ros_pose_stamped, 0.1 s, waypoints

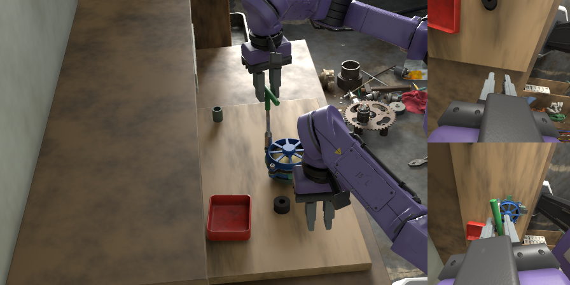R 494 -108 216, 0 1 -100, -94 -34 0, 24. L 415 201 131, 0 0 -100, -100 -6 0, 21. Base. Camera 538 1027 982, 6 -78 -62, -100 -1 -7
right_pose: {position: {x: 0.4939, y: -0.1084, z: 0.2163}, orientation: {x: -0.819, y: 0.573, z: 0.002, w: 0.002}}
right_gripper: {position: 0.0242}
left_pose: {position: {x: 0.4154, y: 0.2008, z: 0.1313}, orientation: {x: -0.726, y: 0.687, z: 0.000, w: 0.002}}
left_gripper: {position: 0.0209}
base: {forward: 0.0000, left: 0.0000, turn_left: 0.000}

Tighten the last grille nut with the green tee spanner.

right_pose: {position: {x: 0.4934, y: -0.1084, z: 0.2167}, orientation: {x: -0.819, y: 0.574, z: 0.002, w: 0.002}}
right_gripper: {position: 0.0002}
left_pose: {position: {x: 0.4158, y: 0.2008, z: 0.1312}, orientation: {x: -0.729, y: 0.684, z: 0.000, w: 0.001}}
base: {forward: 0.0001, left: 0.0000, turn_left: 0.000}
